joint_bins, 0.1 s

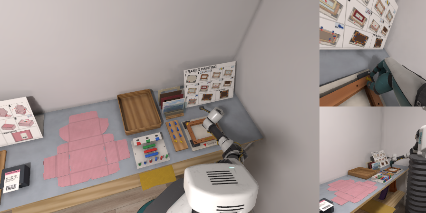R joints 0 44 58 4 -49 78, 323 -707 47, 2 -9 -100, 24 -97 9, 6, tips 16 32 124, 16 62 125, 6 44 65, -10 41 58, -22 40 53. Torso joints 451. Base. Camera 40 169 1292, 40 -42 -82, -66 -75 6

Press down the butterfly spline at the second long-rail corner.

127 132 132 143 122 120 16 128 128 128 128 128 128 128 128 130 128 128 128 128 128 128 128 128 128 128
